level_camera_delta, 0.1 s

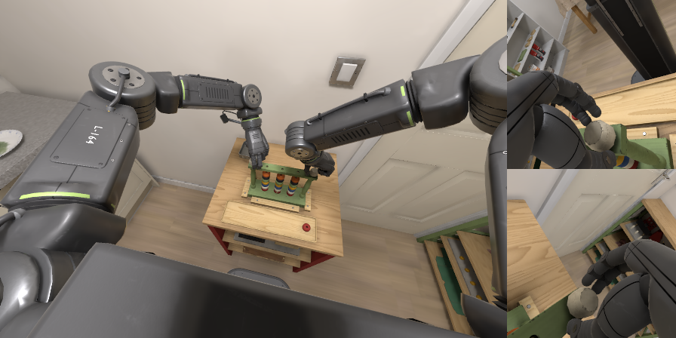R 203 458 319, 0 100 0, 98 0 20, 36, tips 13 15 104, 20 63 105, 5 64 105, -8 34 55, -18 33 50. L 1 460 364, 1 100 -1, -32 1 95, 36, tips 12 -15 104, 20 -63 105, 5 -63 106, -8 -34 55, -18 -33 50. Base. Head 12 54. Camera 1467, 0 81 58, 100 0 0

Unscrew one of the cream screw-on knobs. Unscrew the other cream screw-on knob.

R500499500500515500500t500500500i500499500m500499500r500500499l500500499 L499498502501513501501t500501500i500500500r500501499l500500500 B500500500
